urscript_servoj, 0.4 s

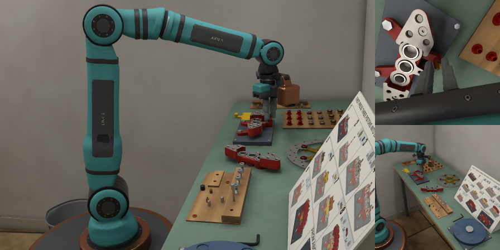R joints -17 3 107 0 70 74, 640 179 60, 0 0 -100, 84 55 0, 15. Camera 550 -1178 505, -15 94 -32, 99 12 -9
servoj([-0.3008, 0.0456, 1.8757, -0.0042, 1.2175, 1.2949])
rq_move(219)

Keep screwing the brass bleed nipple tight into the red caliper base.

servoj([-0.3005, 0.0459, 1.8744, -0.0046, 1.2195, 1.2815])
rq_move(236)
